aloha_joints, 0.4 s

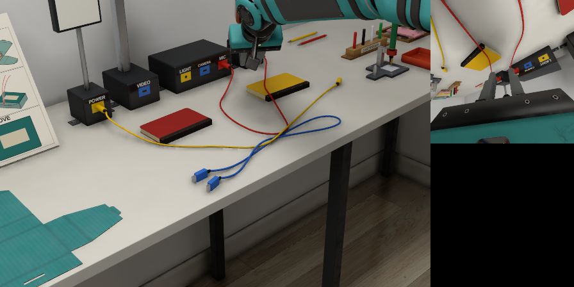R joints 10 6 100 -23 36 35, 830 -184 120, 56 -33 -76, 51 86 0, 27. Camera -158 626 600, 72 -51 -48, -59 -80 -3
[0.171, 0.112, 1.749, -0.393, 0.634, 0.603, 0.24]

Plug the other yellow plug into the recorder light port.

[0.307, 0.137, 1.726, -0.471, 0.680, 0.739, 0.24]
